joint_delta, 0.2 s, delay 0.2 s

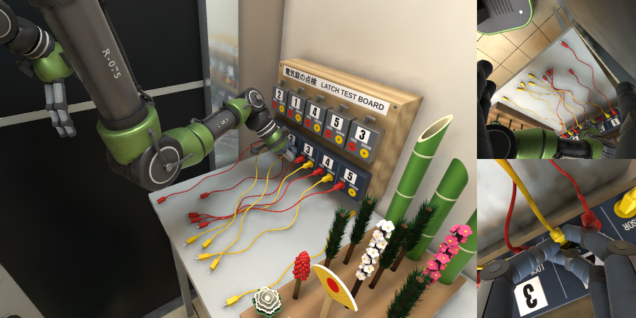R joints 37 4 89 -40 -83 -30, 440 -613 899, 43 -57 -70, 90 27 33, 0, tips 0 -5 141, 12 13 146, -12 -5 142. L joints -60 -2 140 -25 -94 -144, 308 -89 1114, 8 -22 -97, 96 -26 14, 126, tips 0 75 145, 12 -74 147, -12 -74 147. Torso joints 727. Base. Camera -282 -404 1370, 83 -4 -56, -5 -100 0

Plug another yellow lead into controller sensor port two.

R494490516497496506500t500522486i500474487m500486491 L500499501500500500500 B500500500
